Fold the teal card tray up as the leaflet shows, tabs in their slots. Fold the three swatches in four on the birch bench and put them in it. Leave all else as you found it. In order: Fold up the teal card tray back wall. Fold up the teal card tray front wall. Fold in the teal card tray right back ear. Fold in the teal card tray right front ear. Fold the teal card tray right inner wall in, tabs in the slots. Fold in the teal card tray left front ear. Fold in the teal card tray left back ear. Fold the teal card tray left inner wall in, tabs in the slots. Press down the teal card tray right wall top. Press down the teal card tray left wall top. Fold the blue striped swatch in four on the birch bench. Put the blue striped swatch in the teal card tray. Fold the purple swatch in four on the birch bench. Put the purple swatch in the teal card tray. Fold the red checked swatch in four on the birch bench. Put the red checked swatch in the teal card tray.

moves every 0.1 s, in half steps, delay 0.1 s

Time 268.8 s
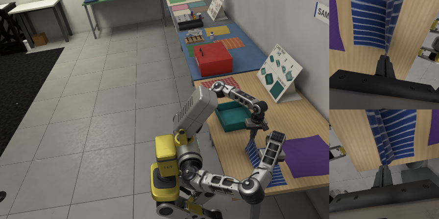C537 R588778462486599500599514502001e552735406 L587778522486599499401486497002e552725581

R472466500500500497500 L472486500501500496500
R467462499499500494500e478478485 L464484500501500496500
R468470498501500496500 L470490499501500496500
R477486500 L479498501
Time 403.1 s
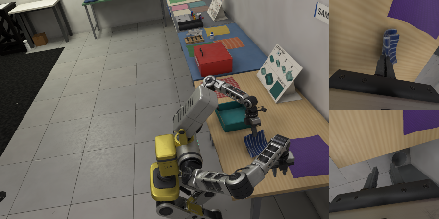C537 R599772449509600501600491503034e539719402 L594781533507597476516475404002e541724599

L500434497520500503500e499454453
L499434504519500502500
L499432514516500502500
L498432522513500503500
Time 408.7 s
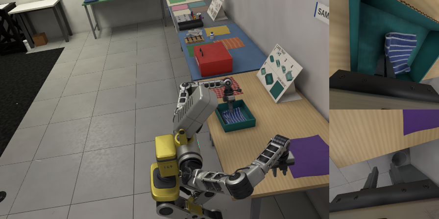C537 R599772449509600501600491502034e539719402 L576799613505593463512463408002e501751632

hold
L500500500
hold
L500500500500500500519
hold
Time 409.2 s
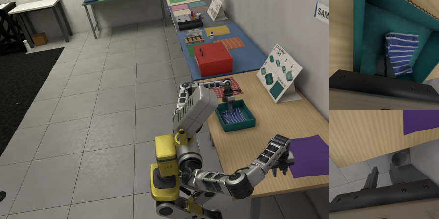C537 R599772449509600501600491503034e539719402 L576800613505593463512463408002e501751632

L500500503502500501513
L498496509513500503500
L499490514526500503500
L499482514532500502500
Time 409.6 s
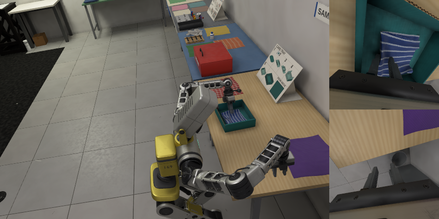C537 R599772449509600501600491503034e539719402 L575799614504595470512469406024e502750632

L499476514530500504500
L498464512527500504500
L499454507523500503500
L498456499516500502500
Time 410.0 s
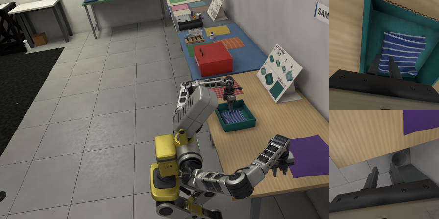C537 R599772449509600501600491503034e539719402 L575793617501600491513491401024e504747631

L502464491509500502500
L502460481507500501500
L504454473507500501500
L504456463
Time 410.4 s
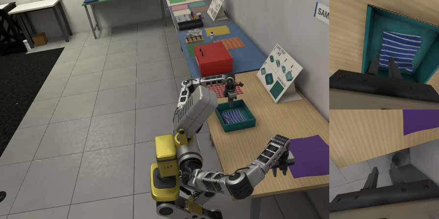C537 R599772449509600501600491503034e539719402 L576784614501600499513499401024e507743629

L505464455502500501500
L505476458
L503484467e510480490
L502494481
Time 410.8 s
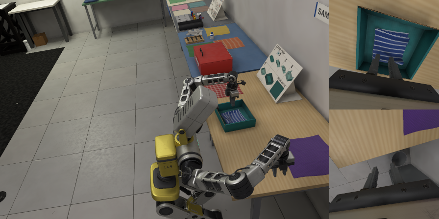C537 R599772449509600501600491502034e539719402 L577777605500600501513501401024e510738627

hold
L500500500
hold
hold
hold
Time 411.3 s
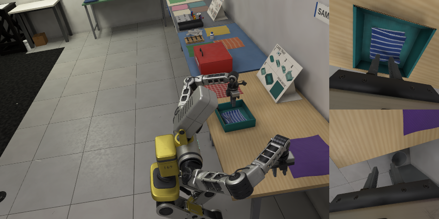C537 R599772449509600501600491502034e539719402 L577776604500600500513500401024e510737627

R509504515500498500497
R516508531499498502500
R527516550499498504496
R534520563499498504492
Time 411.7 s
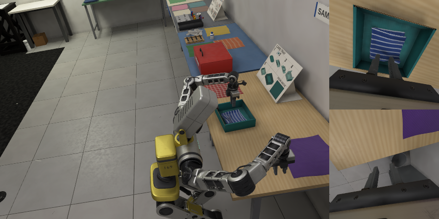C537 R602773456507600500600493504027e544719408 L577776604500600500513500401024e510737627

R536524567500496503500
R537524566500496503495
R537528563500498503500
R537530563499498504495e539514570
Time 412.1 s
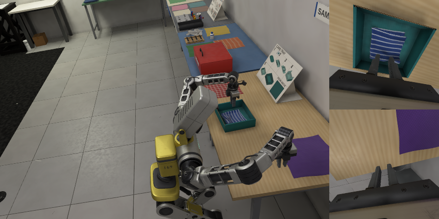C537 R610779470504600500600496506018e555721422 L577776604500600500513500401024e510737627

R537530563501496506500
R537532560502496504497
R538534558
R538534558500498500500
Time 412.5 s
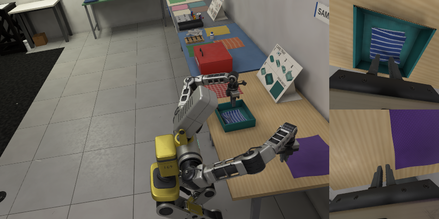C537 R619786484500600500600500508010e563727438 L577776604500600500513500401024e510737627

R539538557
R539542554500500500490
R539544554
R537542550
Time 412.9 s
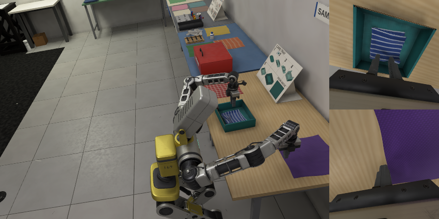C537 R627795496499600500600501509000e567739456 L577776604500600500513500401024e510737627

R528532535 L502500494500504500500
R518520519 L504498488500506500500
R513514513e485548573 L504498482500508500500
R507514511e482548565 L506498477500512500503
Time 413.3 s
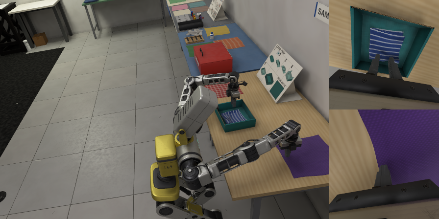C537 R631801501499600500600501508000e565751473 L577776602500600501509501400024e512737626

R503512510e496516515 L511498463500518500500
R501514498e509490476 L514496450500524500500
R502512497 L514496447500528500500
R500508500 L514496447499530502500
